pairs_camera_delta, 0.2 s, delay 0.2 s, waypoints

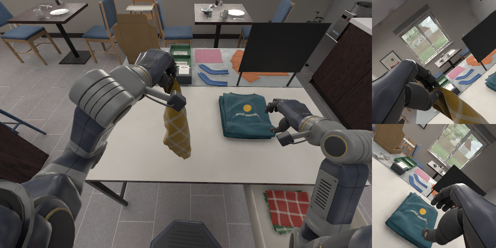R 291 -15 530, -3 24 97, -7 -97 24, 52, tips 15 13 124, 21 80 126, 4 80 125, -13 81 122, -27 83 109. L -45 -129 440, 18 7 98, -25 97 -3, 0, tips 16 -44 122, 21 -57 125, 5 -55 125, -12 -51 122, -28 -53 109. Base. Head 5 52. Camera 1560, 0 -61 -79

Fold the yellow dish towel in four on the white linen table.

R: position x=-3 y=-1 z=+0 rotation rx=-0.2 ry=+0.2 rz=-0.1 grip=-1 thumb thumb_x=+0 thumb_y=+0 thumb_z=+0 index index_x=+0 index_y=+1 index_z=-1 middle middle_x=+0 middle_y=+0 middle_z=+0 ring ring_x=+0 ring_y=+1 ring_z=+0 little little_x=+0 little_y=+1 little_z=+0 | L: position x=-3 y=+0 z=+0 rotation rx=-0.3 ry=-0.2 rz=-0.3 grip=+1 thumb thumb_x=+2 thumb_y=-13 thumb_z=-6 index index_x=-1 index_y=+12 index_z=-5 middle middle_x=+0 middle_y=+4 middle_z=-2 ring ring_x=+0 ring_y=-1 ring_z=+0 little little_x=+0 little_y=-1 little_z=+0 | base forward=+64 left=+87 turn_left=+2.3
